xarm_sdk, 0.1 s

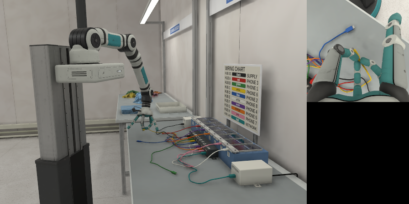R 167 509 910, 0 -35 -94, -1 94 -35, 8, tips 0 -10 130, 101 -33 139, 9 10 132, -9 9 133, -96 -31 142. Base. Camera 698 -1101 1366, -27 95 -16, 96 27 -3
arm.set_servo_cartesian([166.8, 508.6, 909.7, -159.7, -0.1, -179.5])
arm.set_gripper_position(43)
arm.move_thumb(0.0, -10.0, 130.5)
arm.move_index(101.2, -32.9, 139.1)
arm.move_middle(9.3, 9.8, 132.2)
arm.move_ring(-8.6, 9.0, 132.6)
arm.move_little(-95.7, -31.2, 141.6)
base.move(0.0, 0.0, 0.0)

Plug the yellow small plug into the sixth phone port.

arm.set_servo_cartesian([175.5, 496.5, 936.9, -158.1, 0.0, -176.5])
arm.set_gripper_position(24)
arm.move_thumb(0.0, -9.0, 130.5)
arm.move_index(104.1, -33.8, 136.8)
arm.move_middle(6.1, 8.6, 130.9)
arm.move_ring(-5.1, 7.6, 130.6)
arm.move_little(-96.6, -31.2, 141.6)
base.move(-0.1, 0.1, 0.0)
